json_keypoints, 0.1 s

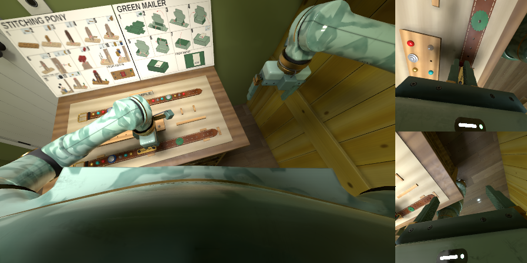R 409 -240 1028, -1 0 -100, 0 -100 0, 110. L 290 167 900, 0 0 -100, -96 -27 0, 12. Base. Camera 110 0 1398, 40 0 -92, 0 -100 0
{"right": {"points": [410.1, -240.5, 1147.8, 408.8, -175.3, 1027.9, 408.7, -305.3, 1027.7]}, "left": {"points": [290.2, 166.7, 1019.6, 274.8, 162.7, 899.6, 305.1, 171.3, 899.6]}, "base": [0.0, 0.0, 0.000]}

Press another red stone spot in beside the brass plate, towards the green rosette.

{"right": {"points": [409.9, -240.4, 1148.0, 408.7, -175.1, 1028.2, 408.5, -305.1, 1027.9]}, "left": {"points": [278.9, 151.0, 1017.3, 268.6, 148.2, 897.3, 288.2, 153.7, 897.2]}, "base": [0.0, 0.1, 0.000]}
